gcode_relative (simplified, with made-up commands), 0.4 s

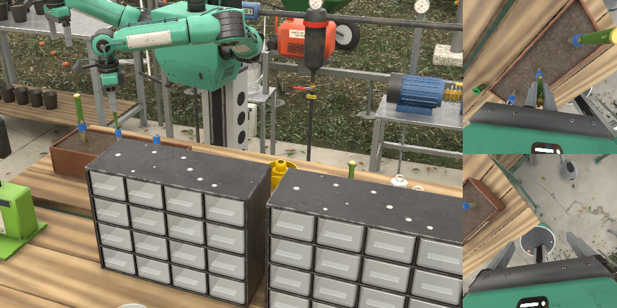R 506 -275 358, -1 0 -100, -26 -96 0, 110. L 665 120 239, 0 1 -100, -67 -74 -1, 11. Base. Camera 1763 1314 909, -73 -50 -47, -55 83 -2

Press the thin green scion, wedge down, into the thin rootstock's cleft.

T2 G91 G1 X0.2 Y0.2 Z-7.0 A0.0 B0.0 C0.0 S8.9
